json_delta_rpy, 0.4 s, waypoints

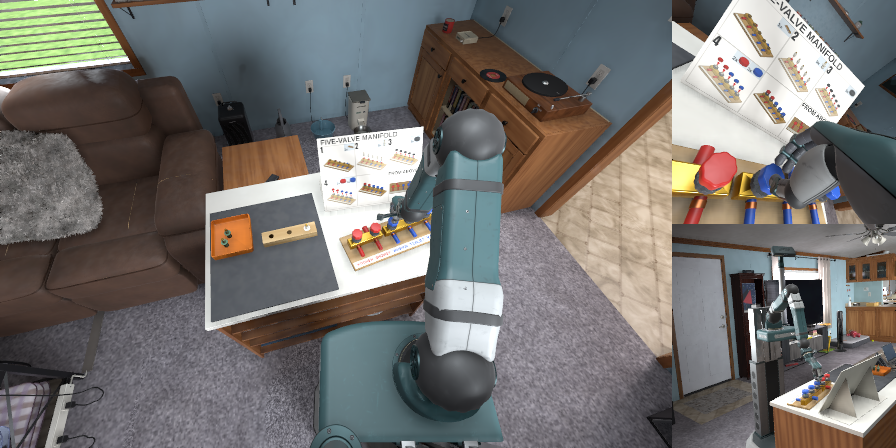R 587 -42 925, 0 0 -100, 99 -11 0, 14, tips 17 37 121, 23 66 124, 6 65 123. Base. Head 0 56. Camera 11 173 1744, 56 0 -83, 0 -100 0

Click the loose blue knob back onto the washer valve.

{"arm": {"position": {"x": -0.6, "y": 0.1, "z": 0.2}, "grip": 0.27, "thumb": {"thumb_x": -1.2, "thumb_y": -9.3, "thumb_z": 4.2}, "index": {"index_x": 1.3, "index_y": 0.9, "index_z": 2.0}, "middle": {"middle_x": -0.1, "middle_y": 1.3, "middle_z": 2.9}}, "base": {"forward": 0.1, "left": 0.0, "turn_left": 0.0}, "head": {"pan": -0.2, "tilt": 0.0}}
